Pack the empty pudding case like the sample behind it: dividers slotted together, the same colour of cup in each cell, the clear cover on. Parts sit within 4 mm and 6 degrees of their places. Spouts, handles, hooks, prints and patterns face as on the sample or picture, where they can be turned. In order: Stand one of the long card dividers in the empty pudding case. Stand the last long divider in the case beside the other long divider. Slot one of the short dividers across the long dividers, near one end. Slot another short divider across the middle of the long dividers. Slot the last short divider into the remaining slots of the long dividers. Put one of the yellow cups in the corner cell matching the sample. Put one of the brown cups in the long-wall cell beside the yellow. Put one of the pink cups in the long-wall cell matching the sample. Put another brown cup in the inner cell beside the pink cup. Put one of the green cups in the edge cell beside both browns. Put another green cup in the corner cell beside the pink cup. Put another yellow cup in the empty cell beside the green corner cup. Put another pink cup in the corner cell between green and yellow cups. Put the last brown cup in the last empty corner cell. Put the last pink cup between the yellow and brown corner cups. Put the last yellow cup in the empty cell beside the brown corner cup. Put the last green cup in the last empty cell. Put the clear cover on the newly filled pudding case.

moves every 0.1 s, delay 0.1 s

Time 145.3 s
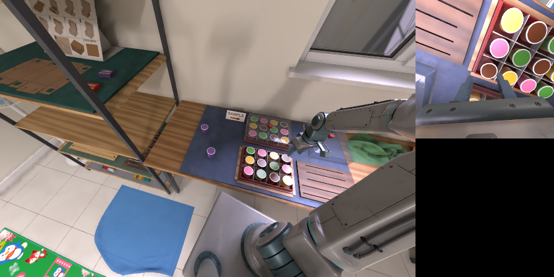C554 R608654337499600502402500482048e590535273

R550500524502520500500e523520513
R550500524501519499500e523521513
R550500524501519499500e521522515
R550500524502520499500
R550500524502520499500
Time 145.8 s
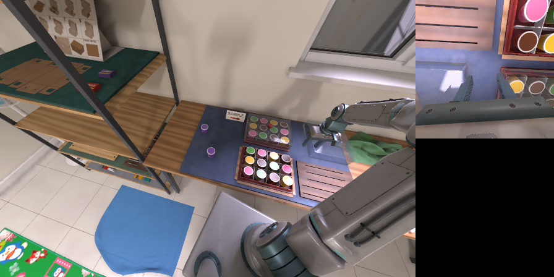C554 R633654349500600504401500516048e601545279

R550500524502520499500
R550500524501520499500
R550500524501519499500
R549500524502519499500
R549500524502519499500
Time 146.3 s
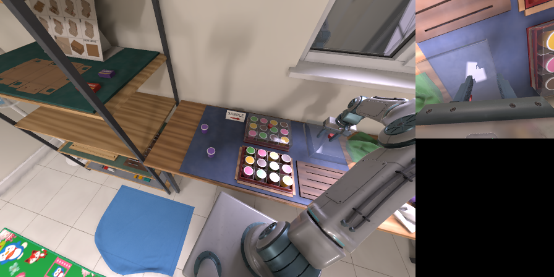C554 R658654361503600505412500548048e610560290

R548500523502519498500
R541502520501516498500
R529504514501511499500
R516503508501506499500
R507501503
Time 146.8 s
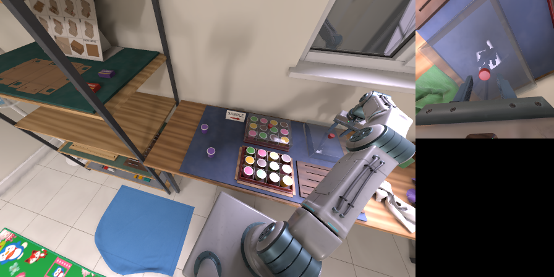C554 R677656370505600506428500570048e616583301

R502500501500501499500
hold
hold
R499504500
R499509501
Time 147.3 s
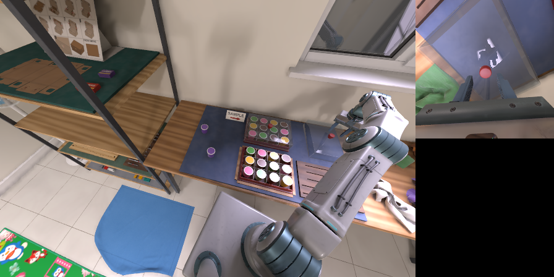C554 R678656371506600506429500571048e616586302

R499517501
R500520501
R499519500
R500514500
R500508500
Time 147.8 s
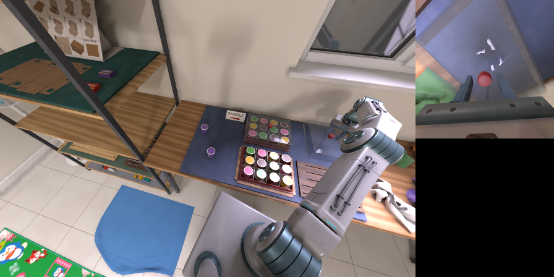C554 R678664371506600506429500571048e617589303

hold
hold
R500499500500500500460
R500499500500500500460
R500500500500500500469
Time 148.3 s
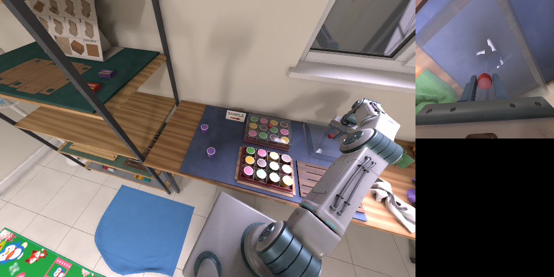C554 R678666371506600506429500571027e617589303

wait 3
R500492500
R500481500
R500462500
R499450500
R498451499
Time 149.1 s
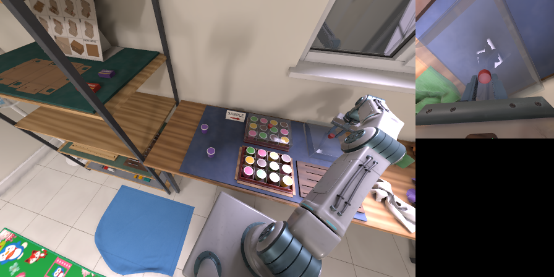C554 R678659371506600506429500571028e616587302

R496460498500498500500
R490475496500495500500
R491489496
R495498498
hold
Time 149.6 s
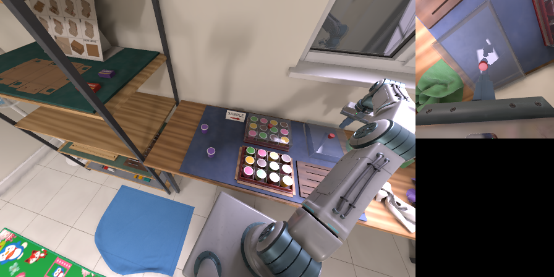C554 R675642370506600506426500567000e614577300

hold
hold
R501506500500501500540
R503514501500502500540
R506525503500503500540
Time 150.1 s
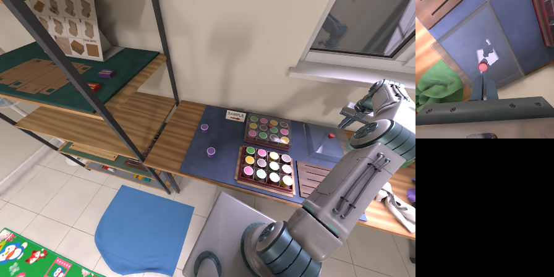C554 R675643370506600506427500568021e614577300

R508531504500503500512
R506530503500503500500
R504521501
R502509500
R501504500
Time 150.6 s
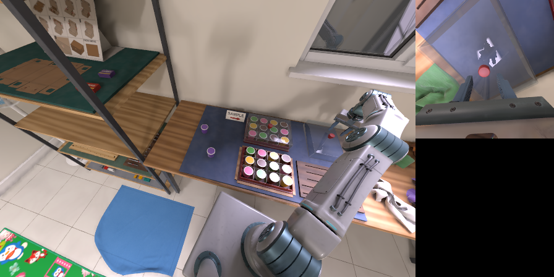C554 R678655371506600506430500571048e616585303

hold
hold
hold
R499504499
R499510499
R500517499
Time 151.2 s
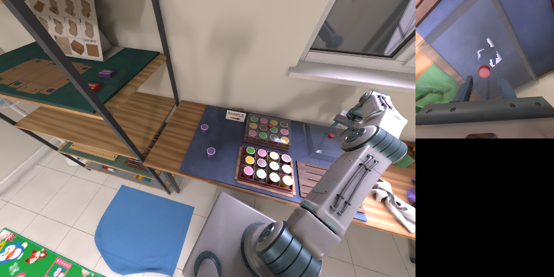C554 R678656371507600506430500571048e616586303

R500520499
R500519499
R500514500
R500508500
hold
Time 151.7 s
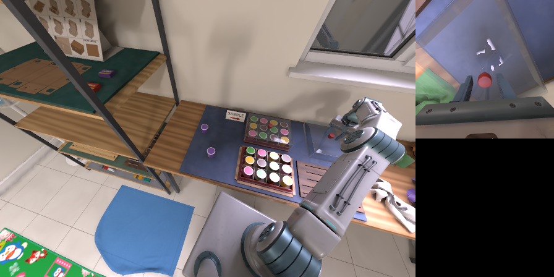C554 R678665371507600506430500571048e617588303

hold
R500499500500500500460
R500500500500500500460
R500500500500500500469
hold
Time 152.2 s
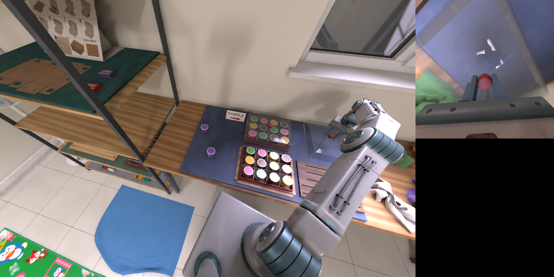C554 R678666371507600506430500571027e617588303

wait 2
R500495500
R500489500
R500481500
R500477500
R500478500
R500482500
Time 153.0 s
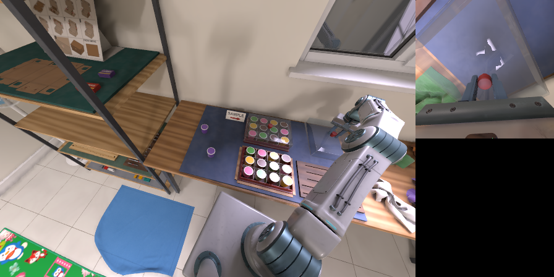C554 R678660371506600506430500571027e616586303

R499490500
hold
R500499500
hold
hold
R500491500
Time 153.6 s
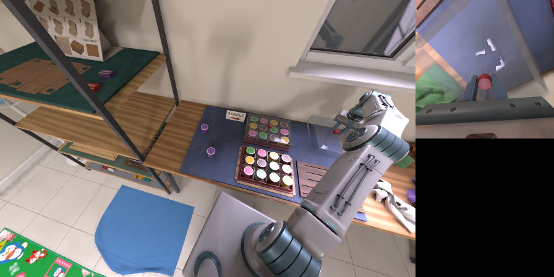C554 R678655371507600506430500571027e616585302

R499481500
R499468500
R497464498500499500500
R488469495500495500500
R475480490500489500500
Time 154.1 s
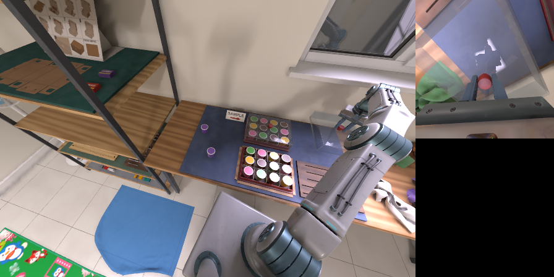C554 R678645371507600506429500571027e614582302

R463490484500484500500
R457495480500481501500
R454499480500480501500
R453499480499480500500e484462473
R452499480499480500500e484467475
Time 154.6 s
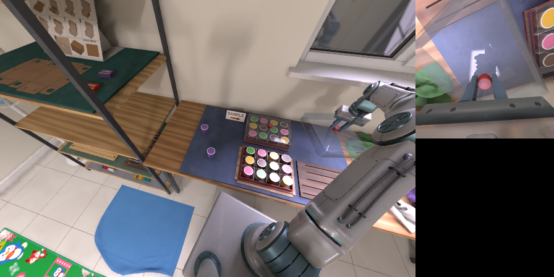C554 R660640364505600508413500550027e607558291

R453499480499479501500e483470476
R453499480500479501500
R453500480500480501500
R453499480500480500500
R454499480499480500500
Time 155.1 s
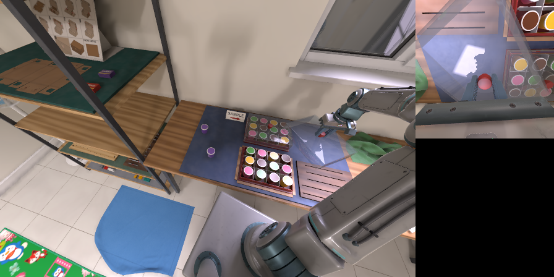C554 R637641354501600509401500515027e598543279

R453499481499479500500
R453499481499480500500
R454499480500480500500
R454499480500480501500
R453499480500479501500
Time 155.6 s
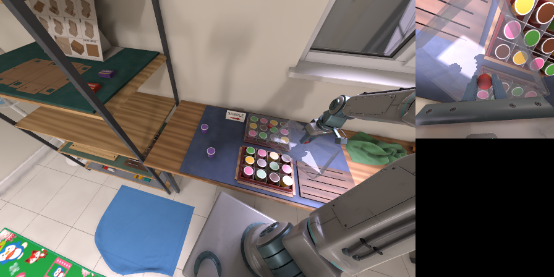C554 R614641344499600509402501480027e588533270

R453499481500480500500
R453499480500480500500
R454499480499480500500
R455499481499480500500
R458501482499481500500
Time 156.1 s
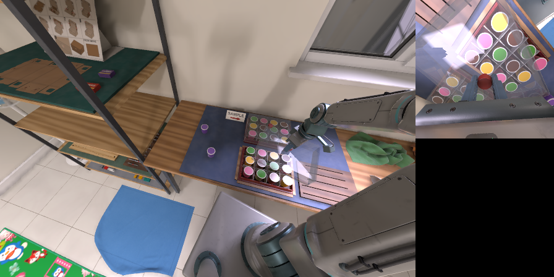C554 R590641334496600508415501447027e577527263

R467509486500486501500
R480517491500491501500
R491522496500496501500e515506509
R497520499
R499512500500500500500
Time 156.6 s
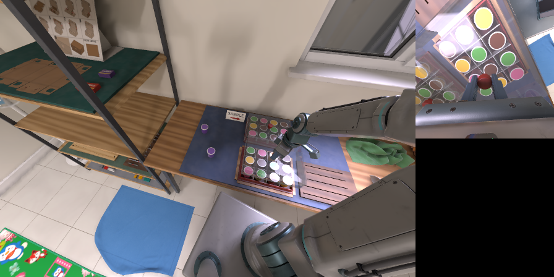C554 R576647328494600506429500430027e574526262

R500504500
hold
hold
hold
R500506500501500500500
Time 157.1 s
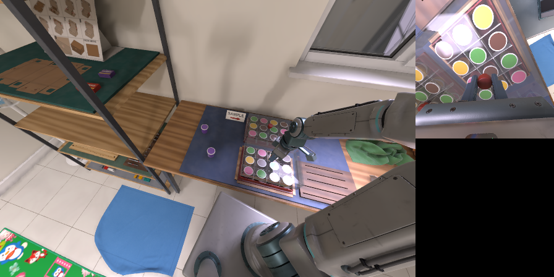C554 R576650328494600506429500429027e576527264

R500514499501500501500
R500519499501500501500
R500518499
R500517499
R500517499
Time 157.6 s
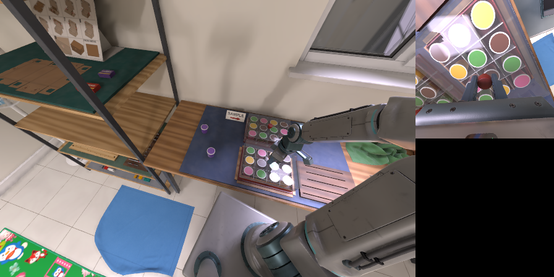C554 R576656328493599507429500429027e580529268

R500516500
R500513500
R500508500
hold
R500502499
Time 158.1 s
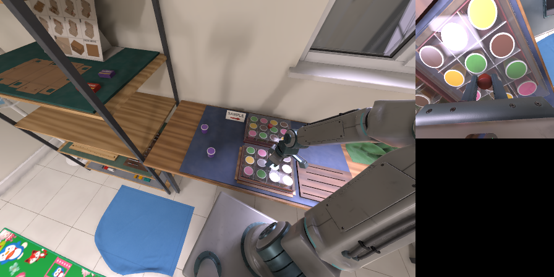C554 R576663328493599507429500429027e583532273

hold
hold
R500503499500500500525
hold
hold
hold
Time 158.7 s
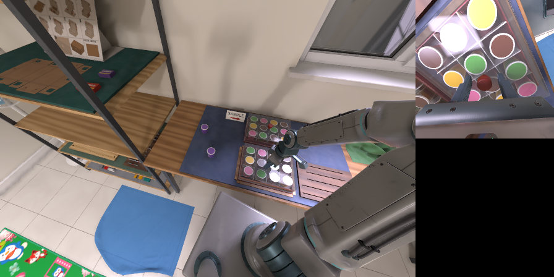C554 R576664327493599507429500429052e583533274

R500496500
R500488500
R500474501501500500528
R500459500
R500449500
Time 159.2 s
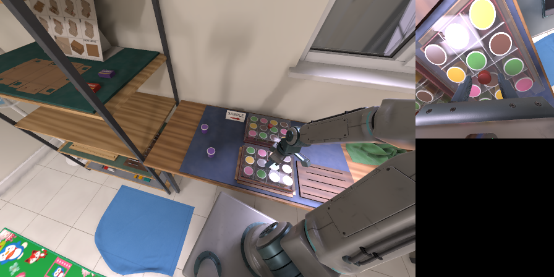C554 R576657327493599508429501429066e581530270

R500445500
R499452500
R499465500
R500480500
hold
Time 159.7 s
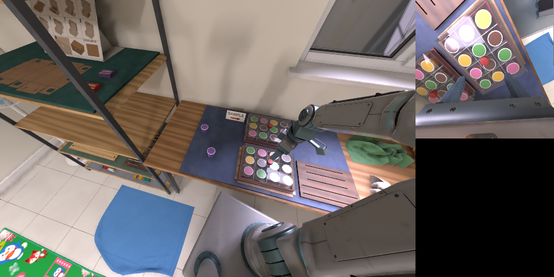C554 R576635327493599508429501429080e566523255

hold
R500500500
hold
hold
hold
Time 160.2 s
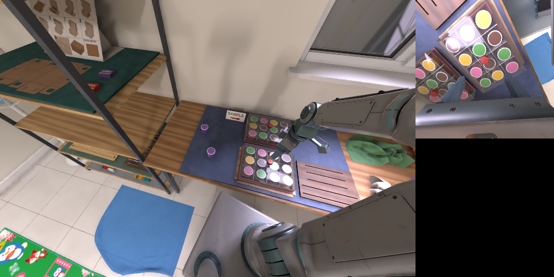C554 R576634327493599508429501429080e564522255

hold
hold
hold
hold
hold
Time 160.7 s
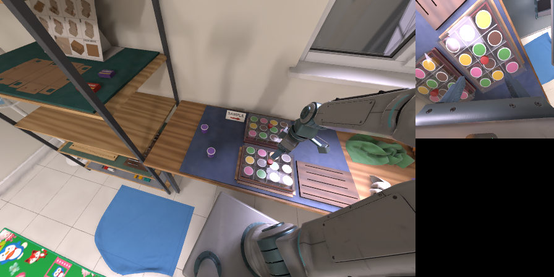C554 R576634327493599508429501429080e564522255

done
